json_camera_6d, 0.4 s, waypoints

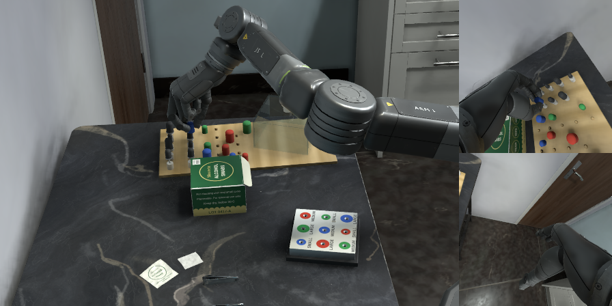R 282 -384 1588, 6 84 54, -88 -22 42, 96, tips 15 -12 123, 21 106 124, 4 106 125, -13 107 122, -28 104 102. L -76 -60 1414, 2 84 54, 97 -14 19, 7, tips 15 -37 124, 24 -59 125, 6 -58 125, -9 -40 60, -21 -40 54. Camera 796, -5 -84 -55
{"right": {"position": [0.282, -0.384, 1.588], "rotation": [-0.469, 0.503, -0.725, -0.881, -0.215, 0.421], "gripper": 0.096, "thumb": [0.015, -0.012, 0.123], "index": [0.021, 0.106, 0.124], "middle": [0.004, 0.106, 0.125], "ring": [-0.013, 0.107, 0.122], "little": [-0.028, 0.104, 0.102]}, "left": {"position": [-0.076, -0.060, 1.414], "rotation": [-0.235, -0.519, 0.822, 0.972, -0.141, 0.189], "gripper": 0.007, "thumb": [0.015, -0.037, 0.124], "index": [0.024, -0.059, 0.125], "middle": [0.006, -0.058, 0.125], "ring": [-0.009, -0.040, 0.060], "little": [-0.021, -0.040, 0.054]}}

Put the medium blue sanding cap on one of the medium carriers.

{"right": {"position": [0.282, -0.384, 1.588], "rotation": [-0.471, 0.503, -0.725, -0.880, -0.216, 0.422], "gripper": 0.096, "thumb": [0.015, -0.012, 0.123], "index": [0.021, 0.106, 0.124], "middle": [0.004, 0.106, 0.125], "ring": [-0.013, 0.107, 0.122], "little": [-0.028, 0.104, 0.102]}, "left": {"position": [-0.121, -0.035, 1.369], "rotation": [-0.235, -0.520, 0.821, 0.972, -0.133, 0.194], "gripper": 0.000, "thumb": [0.016, -0.047, 0.120], "index": [0.023, -0.054, 0.123], "middle": [0.006, -0.054, 0.123], "ring": [-0.010, -0.042, 0.057], "little": [-0.021, -0.040, 0.052]}}
